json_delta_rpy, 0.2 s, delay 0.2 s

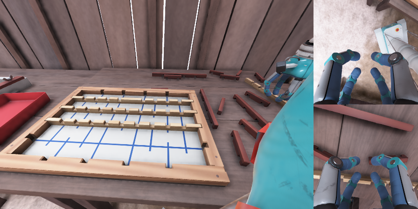R 99 -587 63, 3 -1 -100, 30 -96 2, 31, tips 0 -23 123, 22 0 123, 0 22 123, -22 0 123. L 389 303 226, -1 0 -100, 41 -91 0, 31, tips 0 22 123, 22 0 123, 0 -22 123, -22 0 123. Base. Head -43 38. Camera 139 -59 278, 58 -54 -61, -68 -73 0

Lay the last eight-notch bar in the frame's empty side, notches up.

{"right": {"position": {"x": -16.3, "y": -15.1, "z": -3.7}, "rotation": {"roll": 0.5, "pitch": 0.3, "yaw": -3.2}}}
